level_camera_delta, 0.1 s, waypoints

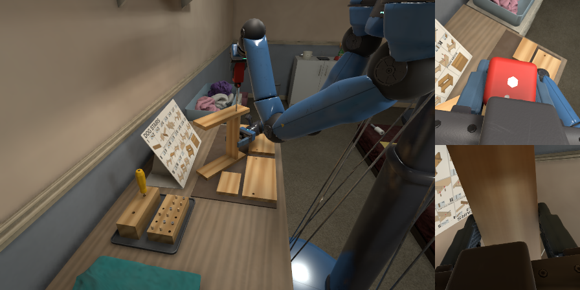R 79 565 966, -72 2 -69, 69 0 -72, 72. L 85 199 963, -13 63 76, 99 0 17, 46. Base. Camera 681, 0 52 85, 100 0 0

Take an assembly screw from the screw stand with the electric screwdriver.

R500500500500500500490 L499511502499500499490 B500500500
